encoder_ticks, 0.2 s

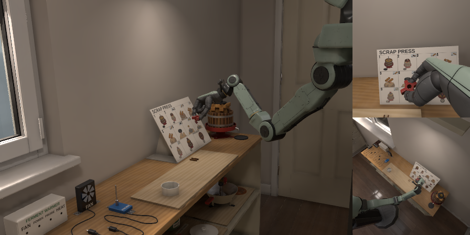R joints 12 41 90 40 -95 14, 757 49 1007, -5 62 -79, 100 8 0, 11, tips 20 35 148, 21 77 150, 8 54 76, -14 51 67. Torso joints 542. Camera -532 1279 1408, 75 -63 -22, -65 -76 -4
2181,2519,3073,2506,968,2207,11,20,35,148,21,77,150,8,54,76,-14,51,67,542

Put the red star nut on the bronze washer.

2218,2544,3053,2479,985,2235,0,21,51,144,23,61,145,8,53,77,-14,51,67,543
